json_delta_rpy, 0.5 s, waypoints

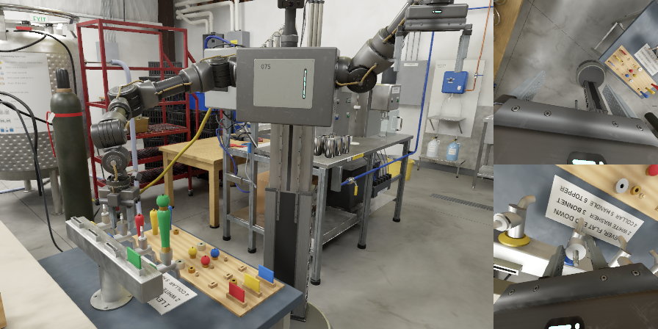R 541 -400 192, 0 0 -100, -18 98 0, 42. L 493 397 671, 0 0 -100, 0 -100 0, 110. Base. Camera 1350 267 655, -92 -30 -26, -31 95 1

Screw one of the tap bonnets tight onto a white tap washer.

{"right": {"position": {"x": 0.2, "y": -0.1, "z": 0.5}, "rotation": {"roll": 0.0, "pitch": 0.0, "yaw": 68.6}}, "left": {"position": {"x": 0.1, "y": -0.1, "z": 0.0}}, "base": {"forward": 0.1, "left": 0.0, "turn_left": 0.0}}
